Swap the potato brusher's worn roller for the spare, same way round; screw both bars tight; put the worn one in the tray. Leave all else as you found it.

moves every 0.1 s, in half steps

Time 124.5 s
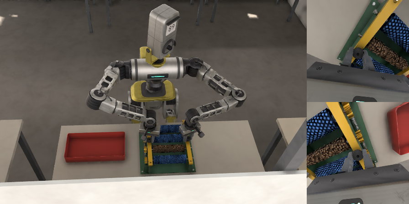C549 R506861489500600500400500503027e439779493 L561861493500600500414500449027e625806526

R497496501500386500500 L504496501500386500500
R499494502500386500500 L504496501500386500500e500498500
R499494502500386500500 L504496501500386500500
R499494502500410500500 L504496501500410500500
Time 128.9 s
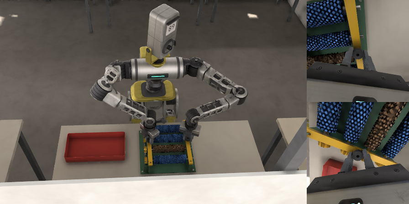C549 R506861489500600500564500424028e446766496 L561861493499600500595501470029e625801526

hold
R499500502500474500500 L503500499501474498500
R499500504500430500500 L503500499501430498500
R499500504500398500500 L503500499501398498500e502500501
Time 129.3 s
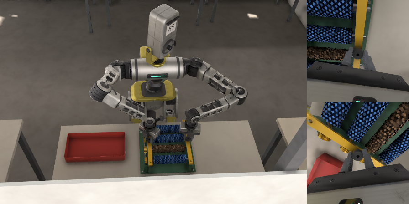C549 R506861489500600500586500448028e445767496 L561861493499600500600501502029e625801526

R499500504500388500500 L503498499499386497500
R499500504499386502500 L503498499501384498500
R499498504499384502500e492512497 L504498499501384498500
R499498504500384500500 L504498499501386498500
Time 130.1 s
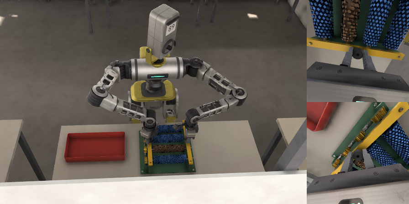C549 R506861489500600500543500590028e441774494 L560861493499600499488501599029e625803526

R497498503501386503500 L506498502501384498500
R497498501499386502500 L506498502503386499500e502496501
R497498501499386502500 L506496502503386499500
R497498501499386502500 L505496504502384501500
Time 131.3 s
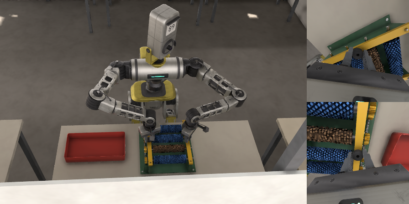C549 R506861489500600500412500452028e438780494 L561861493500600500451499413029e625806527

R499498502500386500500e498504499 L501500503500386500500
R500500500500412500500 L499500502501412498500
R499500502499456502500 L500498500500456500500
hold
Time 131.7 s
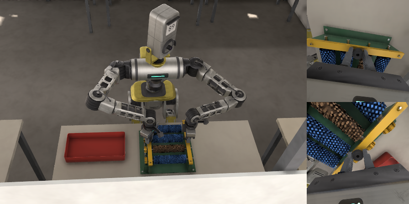C549 R506861489500600500447500415028e438781493 L561861493500600500500500400029e625808527

hold
hold
R499484502 L500490500
R496468499500502500500 L502478501
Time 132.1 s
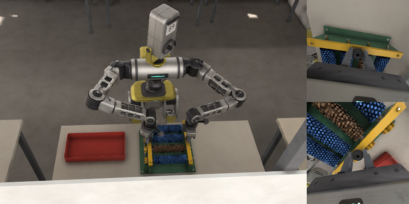C549 R506859489500600500447500415028e438780494 L561860493500600500500500400029e625807527

R482456490500512500500 L511460506500506500500
R464456475500522500500 L523452508500512500500
R447470463500530500500 L538466513500522500500
R437488455500536500500 L554484517501528498500
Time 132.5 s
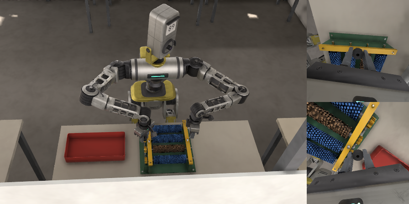C549 R497851484500600500433500426028e430777497 L567851495500600500488500401029e628804531

R432500451500538500500e449502525 L561496519501532498500
R432502451500538500500e455502525 L563500520500532500500e536486561
R434500453500538500500e458504523 L562502522500532500500
R434500453500538500500e463508521 L560504521500532500500
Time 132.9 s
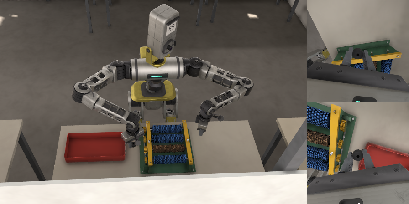C549 R482851473501600500415501448028e420778502 L581851500500600499465499406029e636801543

R434502453500538500500e467506520 L561512519502532501500
R434506453499538502500 L561522519503532499500
R434516453499538502500 L559538519501530498500
R434530453500538500500 L555554517498528499500
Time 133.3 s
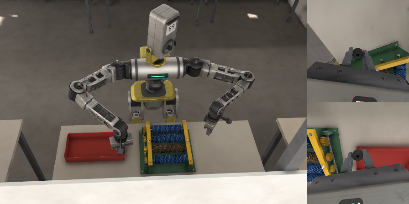C549 R470853464500600500404500471028e414780506 L592856503500600500447500415029e641801556

R439554457500534500500 L546570514500524500500
R449576463500528500500 L532580511500518500500
R464594475497520501500 L517586506500510500500
R479602486497512501500e512542485 L508586503
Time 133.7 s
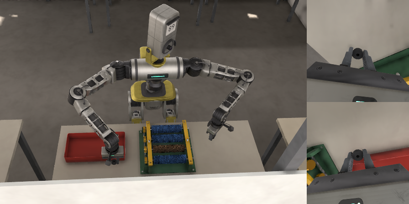C549 R458871457500600500400500493028e412788506 L600875506500600500436500424029e642803562

R494594494e519536481 L502574501
R499580497 L500558500
R500556500 L500538500
R499536502 L500524500
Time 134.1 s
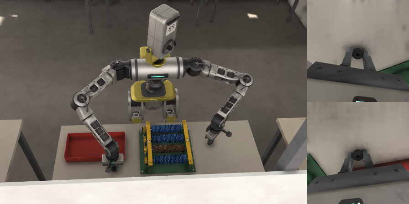C549 R458886456500600500400500494028e415795503 L600886506500600500436500423029e641807560

R502514501 L500512500
R502504501
hold
hold
R500502500501500498512 L500500500500502500511
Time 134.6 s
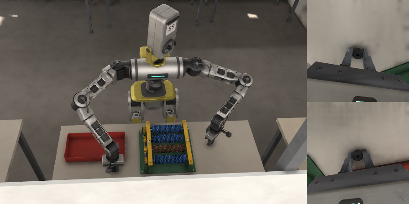C549 R458887456500600499400500494028e416796502 L600887506500600500436500423029e641808559

hold
R500500500500500500500
hold
R500492500 L500492500
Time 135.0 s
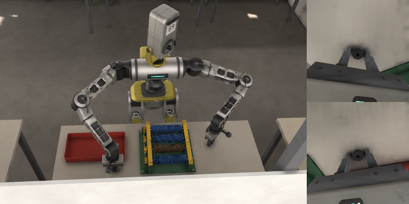C549 R458887456500600500400500494040e416796503 L600887506500600500435500424040e641808560

R500480500 L500478500
R500456500 L498454499
R501428498 L498428499
R507410505 L492408497500504500500
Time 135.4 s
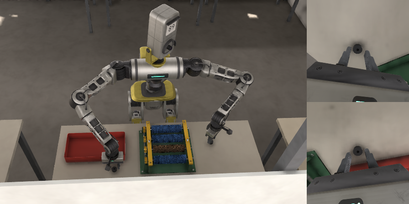C549 R458881456500600500400500494040e414792504 L600880506500600500435500424040e642805561

R515402512e492452512 L482400496500510500500
R531408521 L467408491500518500500
R546418533 L453424483502528501500e491488454
R563438543 L443444480502534501500e486490442
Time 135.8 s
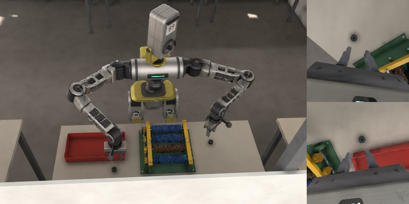C549 R464859461500600499400500494040e412782507 L593858504500600500425500433040e641801557

R575460552 L440464479500536500500
R583480559 L437480480500538500500
R585490559 L437490480500538500500
R585498559 L437496480500536500500
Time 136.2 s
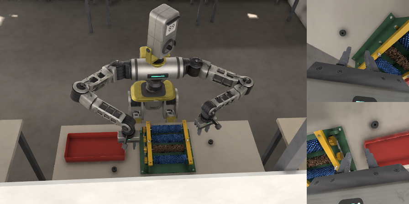C549 R481853472500600499400500494040e419778503 L580853499500600500410500456040e637802544

R585502559e559484472 L438500478500536500500
R585504559 L438504478500538500500
R585508559 L438508478500538500500
R569526550 L446524483500532500500
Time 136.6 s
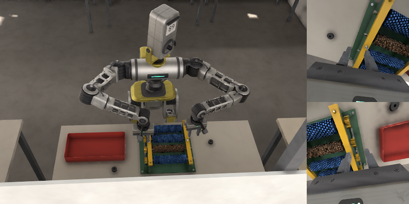C549 R499853485500600499400500494040e432775497 L566853495500600500401500483040e628804530

R544554530 L463552489500520500500e474520472
R519562513 L481562493499510502500e485520488
R507548505 L492548497499504502500
R502526501 L500528500
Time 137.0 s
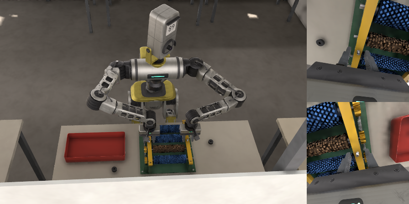C549 R506864490500600500400500494040e440780493 L561864493500600500400500493040e625808527

R498510499500498500500 L500512500
R498502499
hold
hold
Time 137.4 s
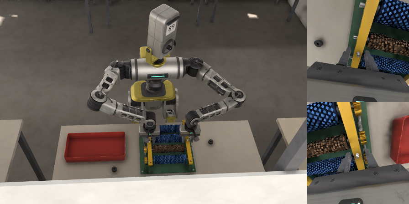C549 R505866490500600500400500493040e440781493 L561866493500600500400500493040e625808527

R500500500500500500460 L500500500500500500460
hold
hold
L502500501
R500492500 L502492501
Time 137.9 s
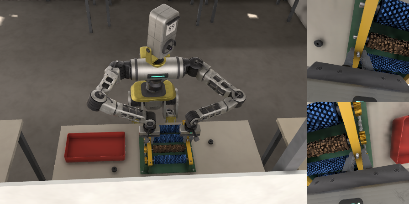C549 R506866490500600500400500493021e440781493 L561866493500600500400500493022e625808527

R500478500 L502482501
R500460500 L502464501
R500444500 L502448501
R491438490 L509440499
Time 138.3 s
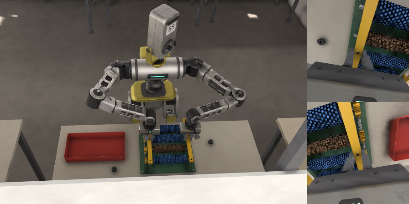C549 R505858490500600500400500493021e438778494 L561859493500600500400500493022e625806527

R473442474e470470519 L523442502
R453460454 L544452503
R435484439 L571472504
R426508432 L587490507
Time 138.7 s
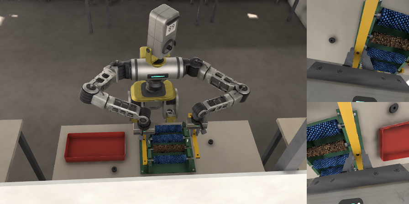C549 R496850481500600500400500493021e429775498 L570850494500600500400500493022e631801533

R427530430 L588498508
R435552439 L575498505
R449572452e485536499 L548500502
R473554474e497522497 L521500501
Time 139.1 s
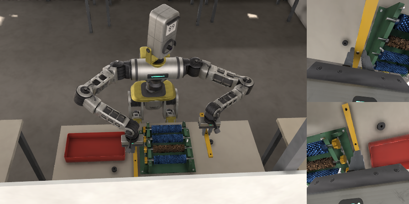C549 R482860468500600500400500493000e422782500 L586849495500600500400500493022e637801545

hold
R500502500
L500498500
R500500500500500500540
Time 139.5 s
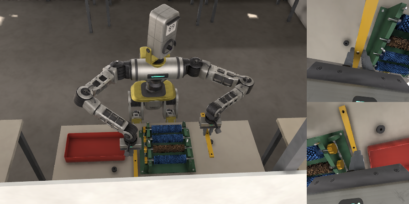C549 R481863467500600500400500493000e422783500 L587850495500600500400500493022e637801546

R500488500500500500540
R502472501500502500540
R521466507500520500522
R550466515500544500500
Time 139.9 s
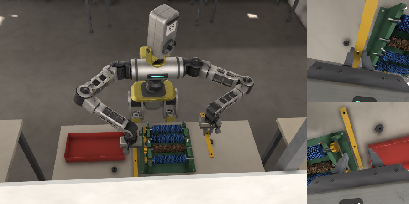C549 R483858467500600500400500499059e423781500 L586849495500600500400500493022e637801546

R578476525500568500500
R596490529500586500500e575478473
R603498532500594500500e588480473
R605500533500596500500e588484478
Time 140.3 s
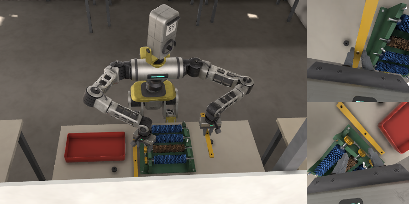C549 R502855473499600500416500554059e438776495 L587850495500600500400500493022e637801546

R604500534501598498500e593486484
R603502534501598498500
R595518531500588500500
R584540527500576500500
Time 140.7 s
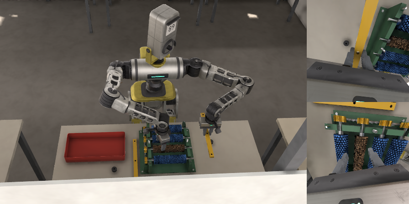C549 R524856480499600500470500595059e458775492 L587850495500600500400500493022e637801546

R554560517501552498500
R523566506499524497500
R504558501
R500544500
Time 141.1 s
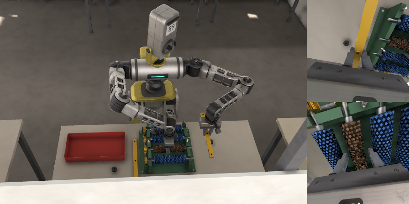C549 R531869482500600500493500600059e467782491 L586850495500600500400500493022e637801546

R498526499
hold
hold
R500500500500500500460
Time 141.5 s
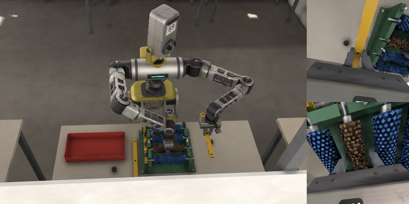C549 R531873482500600500493500600059e468784491 L586850495500600500400500493022e637801546

R500500500500500500460
R500500500500500500490
R500500500500500500490
R500500500500500500490
R500490500
R500476500
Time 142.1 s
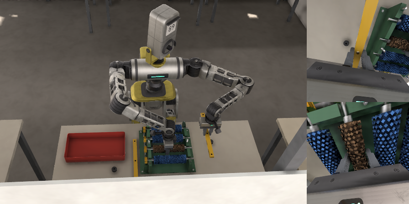C549 R531873482500600500493500600046e468783491 L587850495500600500400500493022e637801546

R500452500
R500430500e488454509
R494420500
R485420501
